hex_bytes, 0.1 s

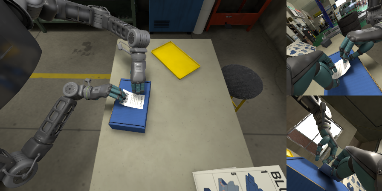R -107 552 312, 80 59 -10, 59 -81 -7, 0, tips 15 43 124, 22 54 125, 4 54 125, -12 49 121. L -48 546 353, -6 99 -12, -5 12 99, 20, tips 15 -29 124, 21 -64 125, 4 -64 125, -12 -65 122. Base. Camera 667, -2 87 50, 100 2 0

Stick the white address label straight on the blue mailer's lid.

8017C58147F1801805FFF80080080080080080080080080080080080081B79484D7C880F7BBC9D800800800800800800800800800800800800800800800
